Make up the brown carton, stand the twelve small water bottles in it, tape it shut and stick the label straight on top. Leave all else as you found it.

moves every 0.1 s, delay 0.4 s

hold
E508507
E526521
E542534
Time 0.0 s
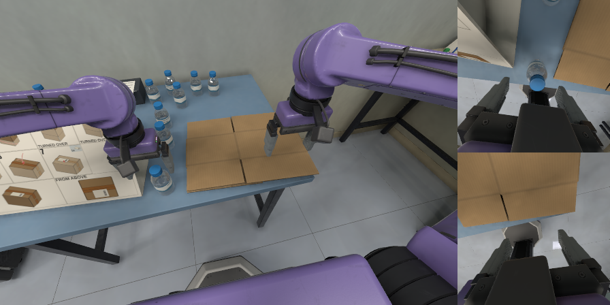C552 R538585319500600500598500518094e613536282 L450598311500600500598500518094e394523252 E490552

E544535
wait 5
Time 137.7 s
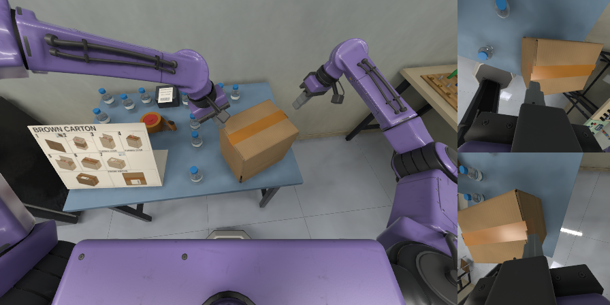C560 R565623372465594505585529545000e610587291 L495609338527595512587470540000e420519286 E500560

R501519500 L500540499
hold
hold
hold
hold
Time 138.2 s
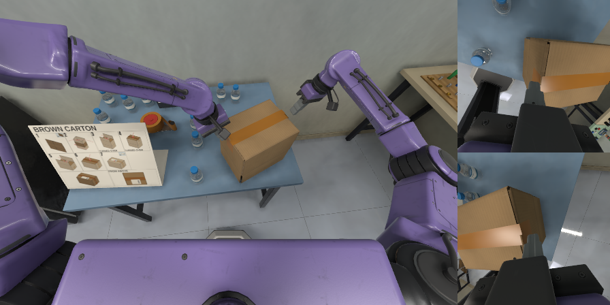C560 R565631372465594505584529545000e610589290 L495628338527596512587470540000e426524293 E500560

hold
hold
hold
hold
L499500500
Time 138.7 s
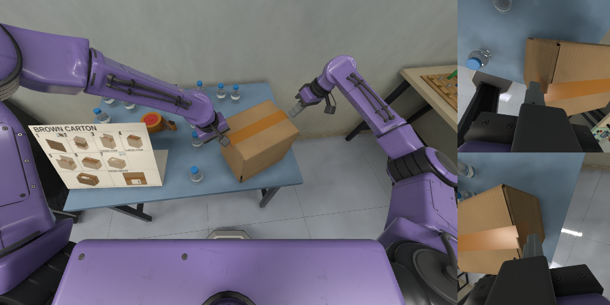C560 R565634372465594505584529546000e610590290 L495634338527595512587470540000e429526295 E500560

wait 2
R494506497e499507498 L504507502
R489512494 L509513504
R484513492 L514513506
R485509493 L515509507
R488505495 L512504505
R493499496500501501500 L506499504500501499500
R498488492496505505500 L501488508500506495500
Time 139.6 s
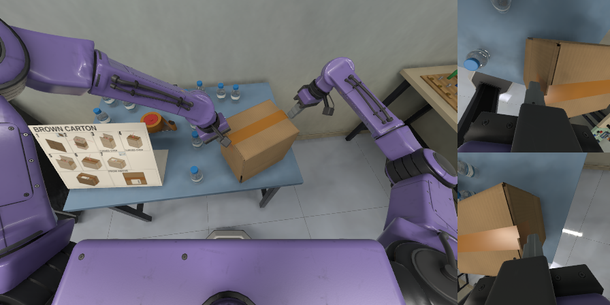C560 R564636371465594505584529545000e610591290 L497636339527595512587470540000e430527296 E500560

R501475487492510509500 L498475515499512488500
R502461486485514512500e507486499 L496462523496515481500
R500454487479515514500e501482506 L494454527491516475500
R499453489474515516500e494483512 L494454530487514472500
R498457492471515518500 L495457531483512469500
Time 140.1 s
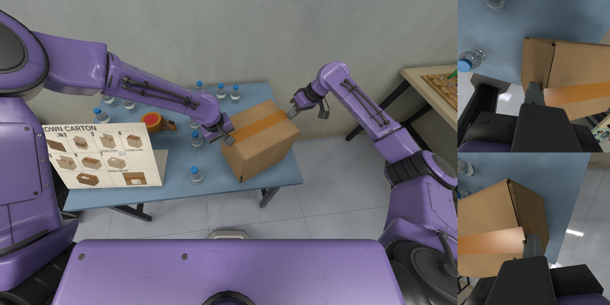C560 R561636369465593504585530543000e610592289 L499636340528595511587470539000e432529298 E500560

R499466494470515520500 L498466531481509469500
R500475495470516521500 L501475529479507469500
R500486496470517521500 L503486526477504471500
R500494498471517521500 L504495524476502473500
R499500499471517520500 L505501522474499475500
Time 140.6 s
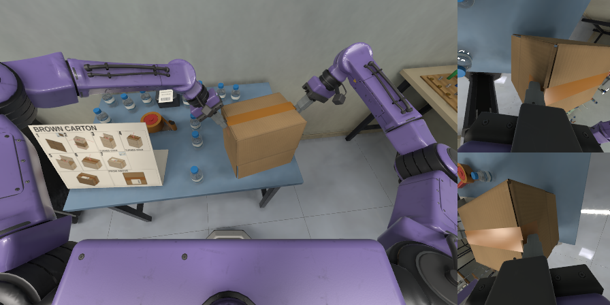C560 R564621365449585488584552515000e612587290 L498621350555583492581449530000e411545300 E500560

R500504501471517520500 L506505521473496477500
R500506503470518519500 L507507519472493479500
R500507504470518519500 L508507516471491481500
R500508505469517518500 L508508513470488483500
R499508507469517517500 L508508511469485484500
